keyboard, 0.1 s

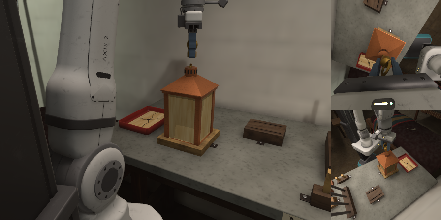R 82 106 768, 0 100 0, -4 0 -100, 29. Camera 1137, 0 36 93, 100 1 0

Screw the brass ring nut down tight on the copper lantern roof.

> f3 w2 x29
